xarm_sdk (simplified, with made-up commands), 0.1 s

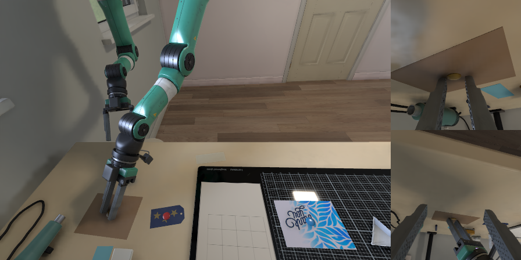R 328 -28 65, 64 34 -69, -46 89 0, 80. L 551 94 15, 67 -13 -73, 19 98 0, 25. Base. Camera 660 436 473, -69 -34 -64, -38 92 -8
right.set_servo_cartesian([328.1, -28.0, 65.0, 180.0, 46.5, -152.4])
right.set_gripper_position(845)
left.set_servo_cartesian([551.1, 94.4, 15.1, 180.0, 43.1, 168.9])
left.set_gripper_position(269)
base.move(0.0, 0.0, 0.0)

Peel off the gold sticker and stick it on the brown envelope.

right.set_servo_cartesian([327.8, -28.0, 64.9, 180.0, 46.4, -152.4])
left.set_servo_cartesian([551.2, 96.4, 19.6, 179.9, 42.9, 168.8])
left.set_gripper_position(353)
base.move(0.0, 0.1, 0.0)
